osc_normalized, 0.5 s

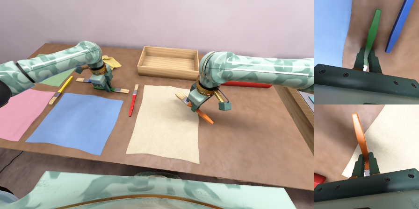R 426 -143 69, 0 -1 -100, -66 75 0, 12. L 553 287 13, -1 1 -100, 100 -8 -1, 12. Base. Camera 169 4 479, 54 3 -84, 6 -100 0

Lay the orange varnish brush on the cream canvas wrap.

[0.139, 0.229, -0.035, -0.007, 0.002, 0.540, 0.83, 0.000, 0.000, 0.000, 0.000, 0.000, 0.000, 0.84, 0.000, 0.000, 0.000]
